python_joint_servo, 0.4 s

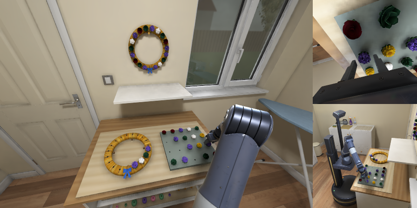R joints 45 41 84 21 44 -59, 473 -333 68, 34 1 -94, -1 100 1, 52. Torso joints 420. Base. Head -10 30. Camera 30 137 691, 85 -15 -50, -17 -98 0
arm.servo_j([0.782, 0.707, 1.461, 0.366, 0.760, -1.029])
arm.gripper.move(0.052)
torso.move(0.420)
base.move(0.000, 0.000, 0.000)
head.move(-0.175, 0.524)

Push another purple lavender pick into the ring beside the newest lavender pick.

arm.servo_j([0.783, 0.728, 1.467, 0.376, 0.735, -1.044])
arm.gripper.move(0.045)
